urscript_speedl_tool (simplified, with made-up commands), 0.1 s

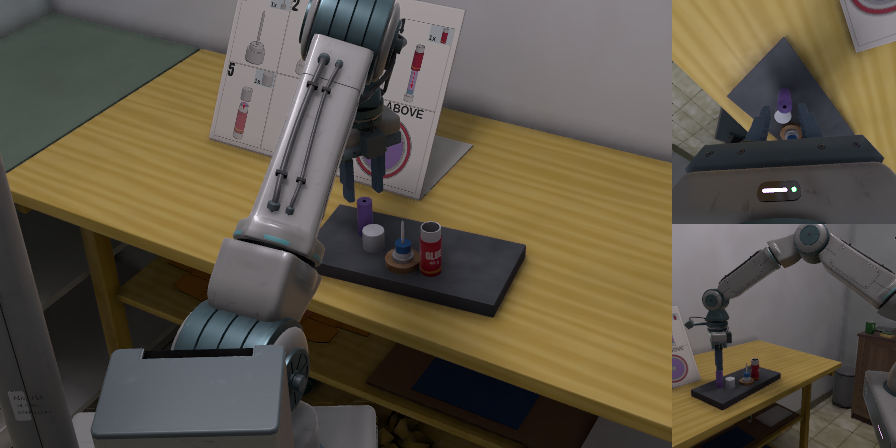R -2 883 1366, 0 100 -1, 87 1 49, 40. Base. Camera 993, -3 57 82, 100 5 0

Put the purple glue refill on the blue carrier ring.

speedl(in_tool([0.001, 0.000, 0.026, 0.00, 0.00, 0.00]), a=5)
rq_move(163)
set_base([0.000, 0.000, 0.00])
